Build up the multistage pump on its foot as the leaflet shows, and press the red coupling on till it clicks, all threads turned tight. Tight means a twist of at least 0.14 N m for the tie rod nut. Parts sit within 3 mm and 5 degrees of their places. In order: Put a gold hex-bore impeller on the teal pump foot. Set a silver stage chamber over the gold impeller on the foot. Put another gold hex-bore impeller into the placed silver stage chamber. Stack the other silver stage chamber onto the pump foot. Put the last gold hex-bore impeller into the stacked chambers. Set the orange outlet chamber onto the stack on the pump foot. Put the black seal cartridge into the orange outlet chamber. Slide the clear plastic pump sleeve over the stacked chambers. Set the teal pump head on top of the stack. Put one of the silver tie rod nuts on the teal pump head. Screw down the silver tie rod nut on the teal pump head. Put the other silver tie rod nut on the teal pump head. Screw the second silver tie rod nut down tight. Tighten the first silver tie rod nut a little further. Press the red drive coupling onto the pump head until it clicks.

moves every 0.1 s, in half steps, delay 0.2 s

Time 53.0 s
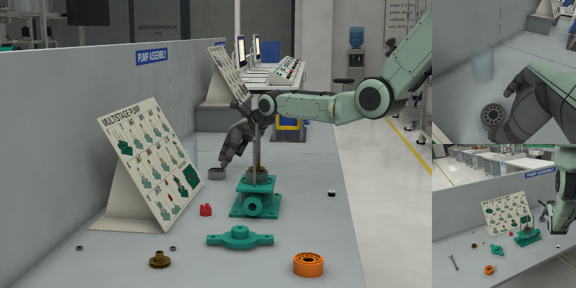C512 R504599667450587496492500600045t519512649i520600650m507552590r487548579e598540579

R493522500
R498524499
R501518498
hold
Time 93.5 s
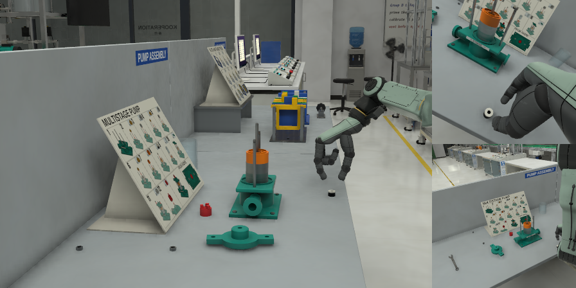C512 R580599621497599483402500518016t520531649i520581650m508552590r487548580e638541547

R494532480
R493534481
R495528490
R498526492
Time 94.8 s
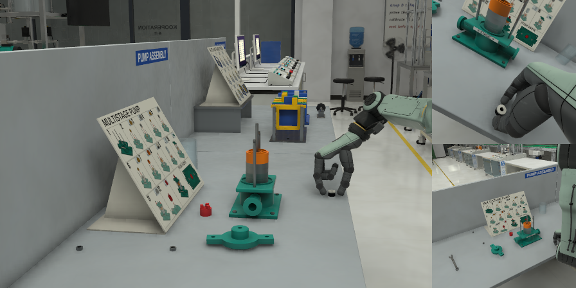C512 R579609616497599484402500518013t520533649i521579650m508552590r487548580e639541544

Rt500504500i501496500
Rt500504500i500496500
Rt500501500i500499500
Rt500505498i500496498m500500497r500500497
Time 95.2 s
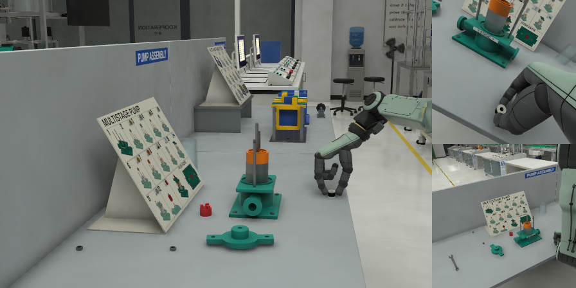C512 R579609616497599484402500518006t520538649i521575650m508552590r487548580e639541544

Ri501495498m500499496r500500496
Rt501507498i501493498
Ri501494499m500500496r500500496
Rm500500496
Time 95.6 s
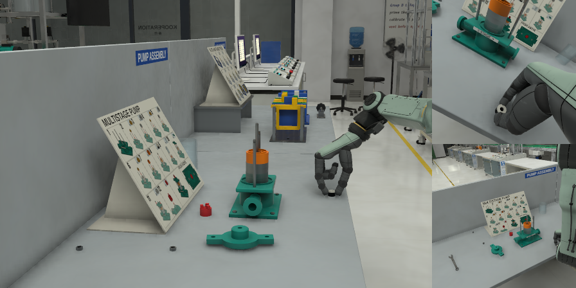C512 R579609616497599484402500518004t519539648i521574650m508552587r487548577e639541544

Rm500500496r500500497
Rm500500496r500501497
R500496500
R500478500
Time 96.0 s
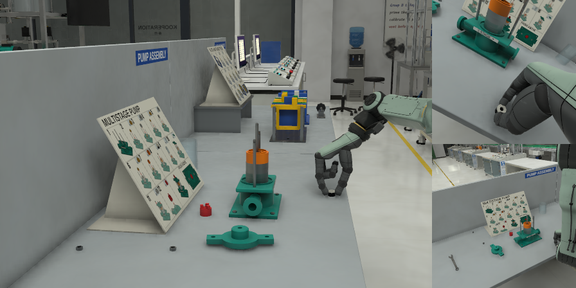C512 R579609616497599484402500518004t520540648i521574650m508552582r487548573e639541544

R497454501m500501498r500501498
R494438498
R484428495498496499500
R461424491498490499500
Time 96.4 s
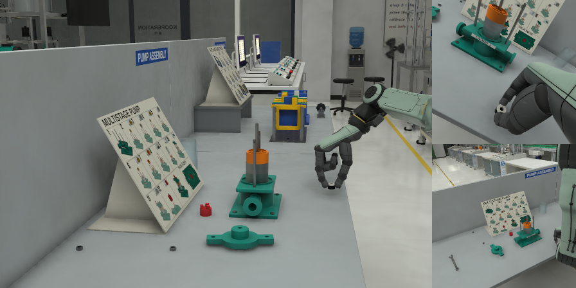C512 R579602617496599484402499518004t520540648i521574650m509553579r487550570e639541544

R437422487500486500500
R424422484500484500500
R420422484497482501500
R418424482497482501500
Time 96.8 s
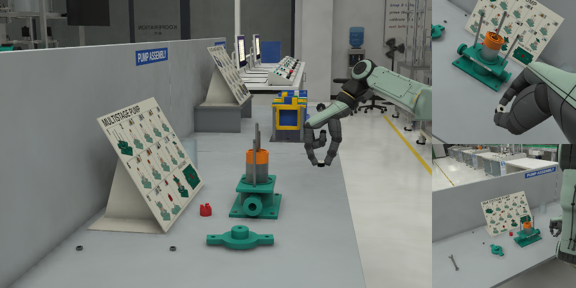C512 R569585614498599484401500510005t520540648i521574650m509553578r487550570e636541547

R419426481499482502500
R419426481499482502500
R418426482499482502500
R418428482497482501500
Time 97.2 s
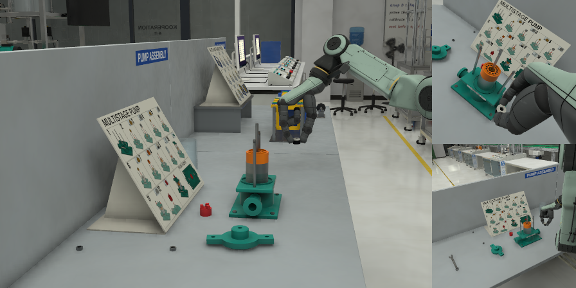C512 R549566609501599484400500494005t520540648i521574650m509553578r487550570e625537558

R417430481497482501500
R417436481499482502500
R423450483500484500500
R447484487500488500500
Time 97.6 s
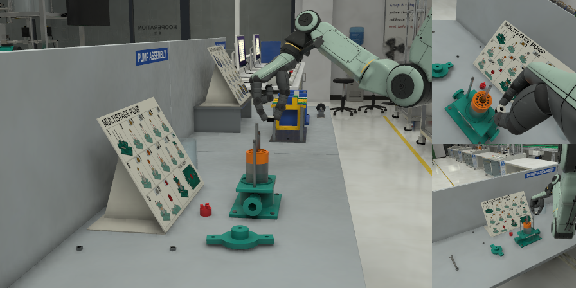C512 R531551605504599483402500480005t520540648i521574650m509553578r487550570e610530568

R471514493501494503500
R489518498501498503500
R500506500
hold
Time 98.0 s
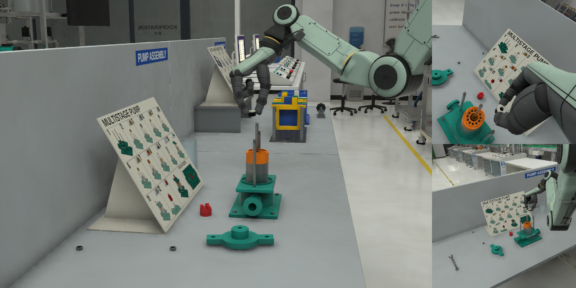C512 R523550603505599484403501475005t520540648i521574650m509553578r487550570e605527570

hold
R506502480
R511504462
R512506460
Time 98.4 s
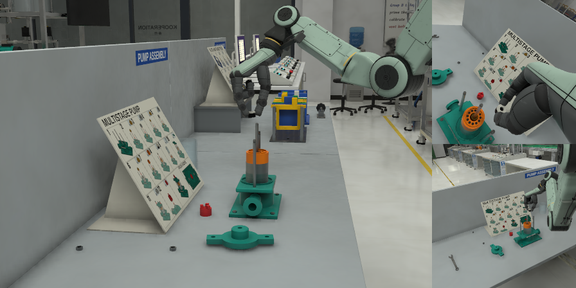C512 R523551602504599484403500475005t520540648i521574650m509553578r487550570e606528568

R511504469
R508506477497500501500
R504510486t500505499i501493498m500501499r500501499
R502514494
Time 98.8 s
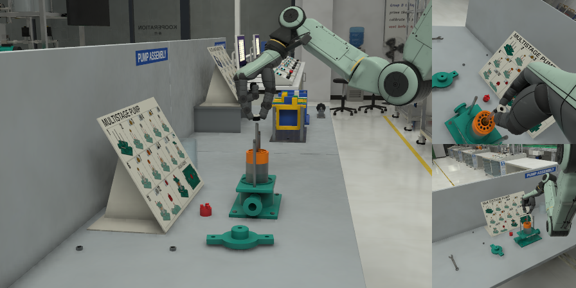C512 R525552595504599484403500475005t520540648i521574650m509553578r487550570e608531564

R501514498
R500508500
hold
hold
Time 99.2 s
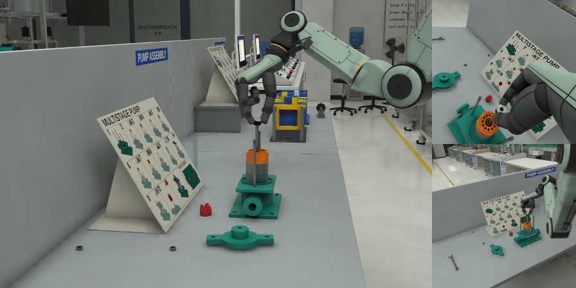C512 R526554594504598483403499475005t519539648i521573650m509554577r487551569e610532562

R501520503494500498500
R501540503488500497500
R499548504484500495500
R499546504480500494500
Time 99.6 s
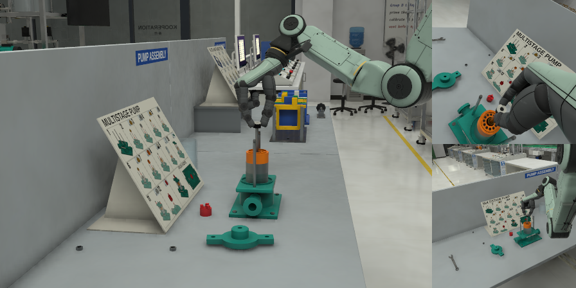C512 R526559594505598479403500475005t519539648i521573650m509554577r487551569e610532563

R501536503483500496500
R501528503491500499500
R502522501496500499500
R501520498
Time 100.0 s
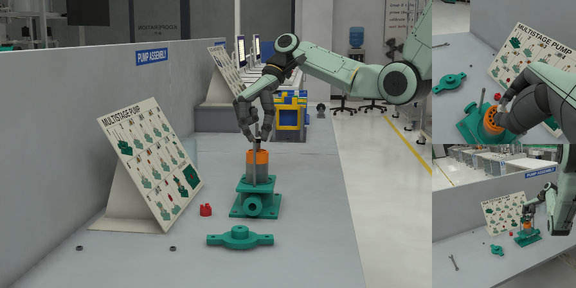C512 R526566594508594468403500474005t519539648i521573650m509554577r487551569e609531565

R501520498
R500518500
R500512500
hold
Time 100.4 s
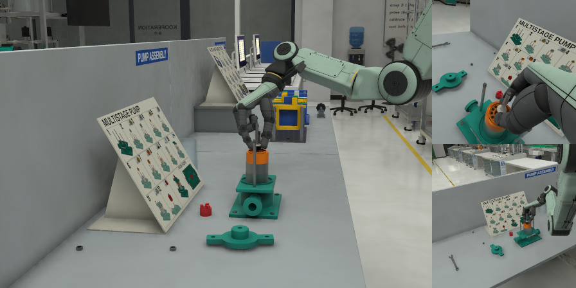C512 R526571594509594466403500474005t519539648i521573650m509554577r487551569e609530566

hold
Rt501504499i501495499
Rt500501500i500498500
Rt500499500i500501500
hold
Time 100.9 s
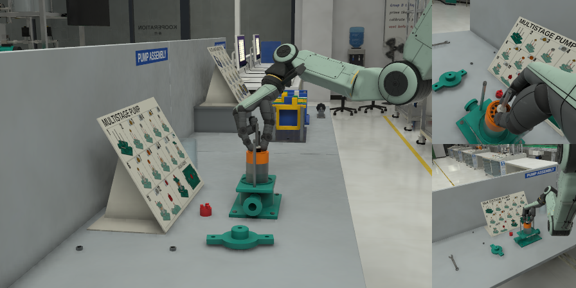C512 R525572594508594467403500474005t519539648i521573650m509554577r487551569e609531566

Rt500498500
Ri500501500
Rt500496500i500503500
Rt500495500i499504500
Rt500494501
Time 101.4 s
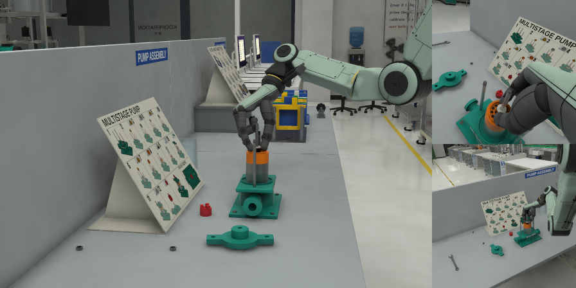C512 R526572594508594467403500474006t519539648i521575650m509554577r487551569e609531565

Ri499504500
Rt499494501
Rt499494501i499504501
Rt499493501
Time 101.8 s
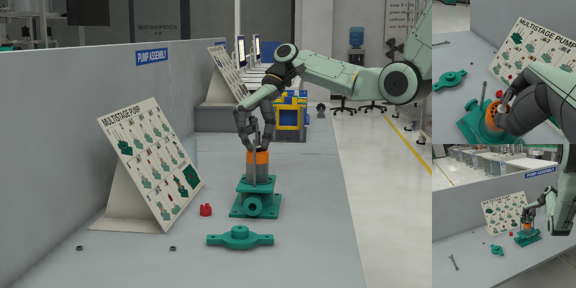C512 R526572594508594467403500474008t520538648i521576649m509554577r487551569e609531565

Ri499504501
R502502501t499493501i499505501
R499500504t499492502
R495484518
R493468536t498492502
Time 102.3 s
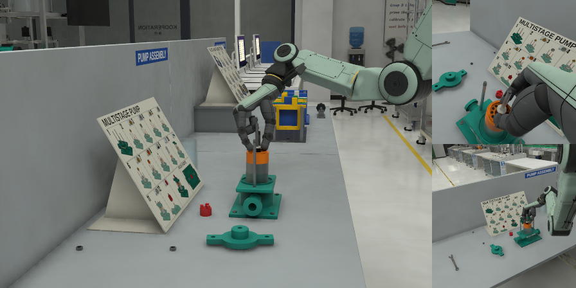C512 R526572594508594467403500474009t520537648i521577649m509554577r487551569e609530566

R493460558503504499500t499498500i500501500m500500502r500499502
R498462573504510501500t500503499i500498500m500501504r500498506
R511480586506518502500m500499508r500498508
R520498597511526502500t500504499i500498500m499500505
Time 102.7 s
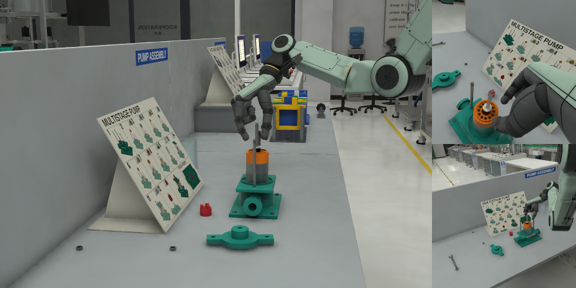C512 R524564606507594468402500478017t520531649i520580650m509554579r487550571e606526573

R525508600513530502500r500499504
R528512600513532502500t500501500m500500503r500500503
R529514598512532500500m500500503r500500502
R528516597513532499500
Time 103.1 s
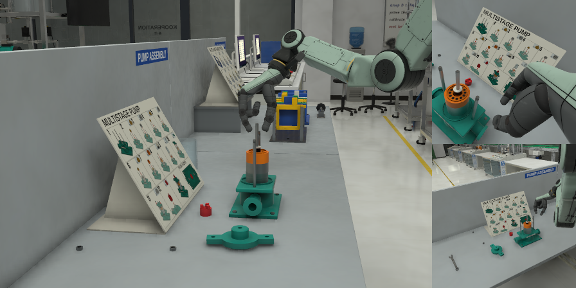C512 R529565625501596473400500496013t520534648i520579650m508554584r487548578e608525578

R526516598514534497500m500500502r500500501
R528516600514534497500
R528516600514532497500m500500502
R526516598514532497500m500499502
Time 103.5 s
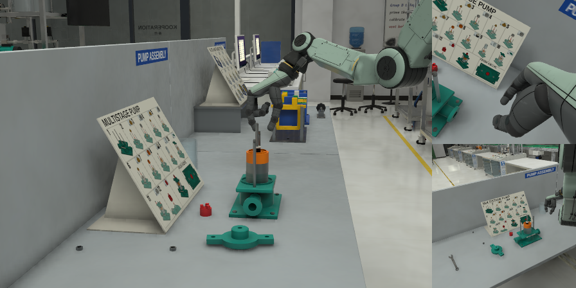C512 R534568647496598481402500521013t519534649i520579650m508553588r487549580e611523583

R526516598515532495500
R526516598513532494500
R525516597513532494500
R524514592513532494500
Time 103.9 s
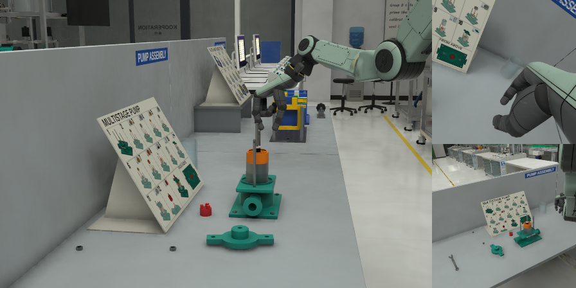C512 R541572670496600491410501544012t519534649i520579650m508552590r487549580e612519589

R521512578510526495500
R516508560509520497500
R507504533507512497500
R502502508
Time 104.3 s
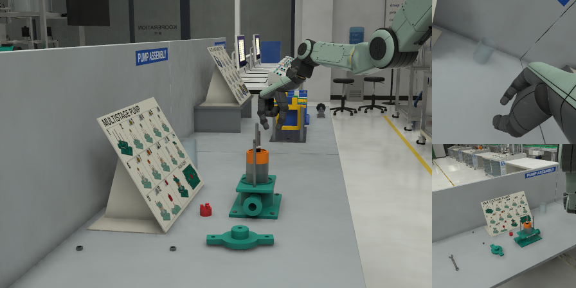C512 R546575690499600498422500563012t519534649i520579650m508552590r487549580e611511598

hold
hold
hold
Rt500495501i500507501m499500504
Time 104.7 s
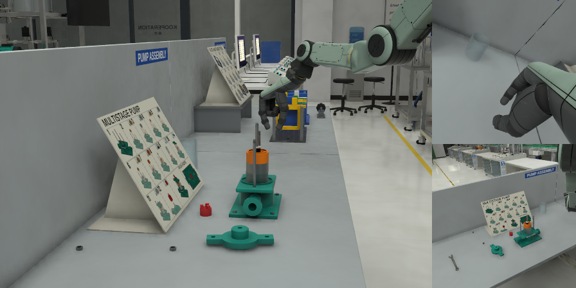C512 R546575691500600500424500564012t519534649i520579650m508552590r487549580e610510599

Rt499481503i499522503m498505524
Rt500465501i506535501m497529549
Rt500461498i509535498m500556551
Rt501472496i507523496m502565531
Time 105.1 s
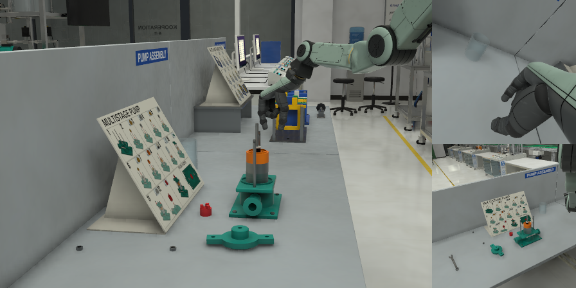C512 R546575691500600500423500564033t519522651i520595653m506553607r487549580e610511599

Ri505512497m502539509
Ri503504499m501521501
hold
Rm500505500
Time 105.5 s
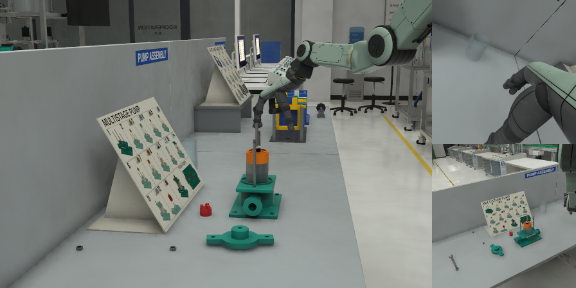C512 R546575691500600500423500564113t520488648i529622650m508619650r487549580e610511599

Rt500506501i500498500m500498499
Rt500510502i500494501m500493500
Rt500509501i500492500m500491500
Rt500506500i500495500m500494500
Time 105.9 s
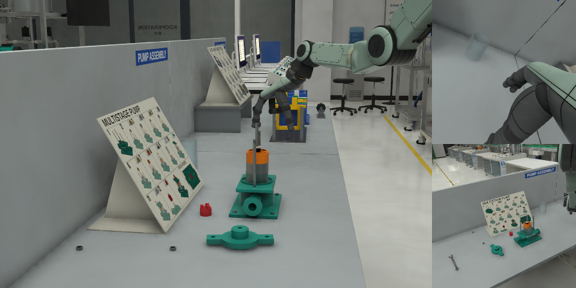C512 R546575691500600500423500564113t520491648i531623650m508623650r487549580e610511599

Ri500496500m500495500
Rt499500500i500499500m500499500
Rt500504500i500496500m500497500r500500498
Rt500502500i500499500m500498500r500499500
Rt500501500m500499500r500500501
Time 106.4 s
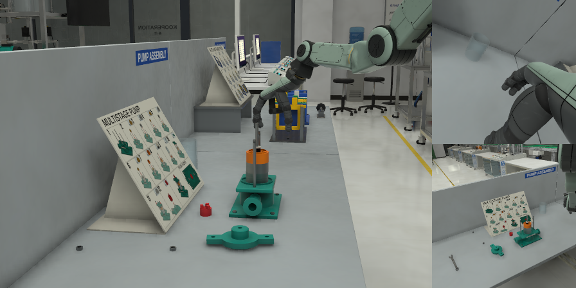C512 R546575691500600500423500564094t520500649i531613650m508614650r487549579e610511599

Ri500499500m500498500r500500501
Ri500498500
hold
Rt500501500
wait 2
B503500500
B510500500
B519500500
R494502501 B529500500
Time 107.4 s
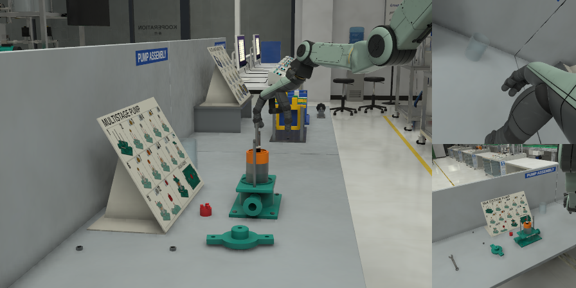C512 R546575691500600500423500564092t520501649i531612650m508612650r487548580e610511599

B539500500
B547500500
B552500500
B555500500
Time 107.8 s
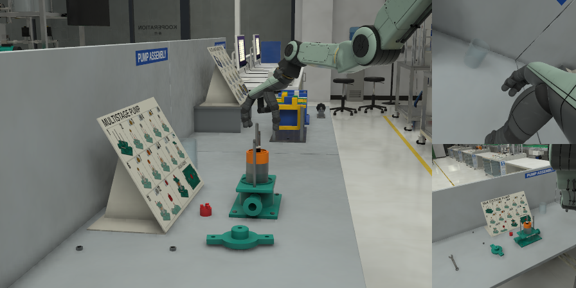C512 R534575694499600500423500564092t520501649i531612650m508612650r487548580e598511601

R500500500 B558500500
B558500500
B556500500
B552500501
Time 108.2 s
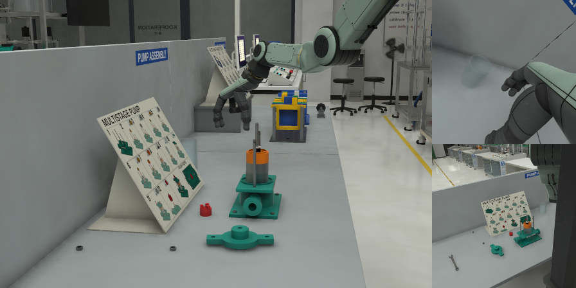C512 R507575699500600500423500564092t520501649i531612650m508612650r487548580e568510607

B546500501
B538500500
B529500500
B520500500
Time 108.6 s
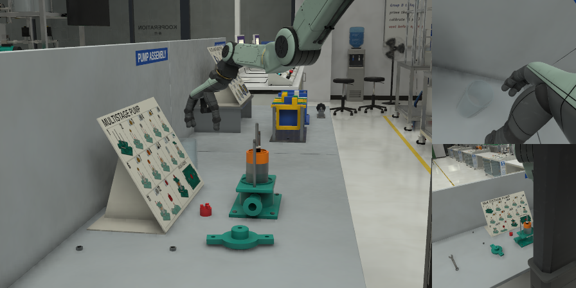C512 R487576702500600500423500564092t520501649i531612650m508612650r487548580e551510610

B510500500
hold
hold
hold
